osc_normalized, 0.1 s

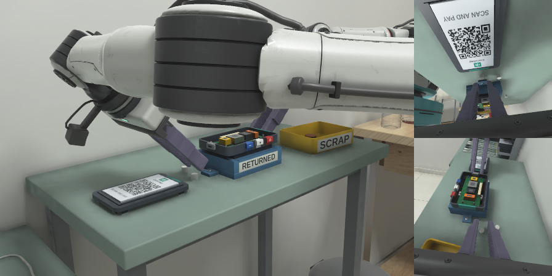R 491 -46 36, 19 68 -71, 96 -27 0, 22. L 506 168 35, -19 -68 -71, 96 -27 0, 21. Base. Camera 97 722 257, 55 -80 -26, -83 -56 -3

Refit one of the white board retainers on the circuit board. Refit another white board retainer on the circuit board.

[0.000, 0.000, -0.023, 0.000, 0.000, 0.000, 0.66, -0.001, -0.001, -0.023, 0.000, 0.000, 0.000, 0.68, 0.000, 0.000, 0.000]
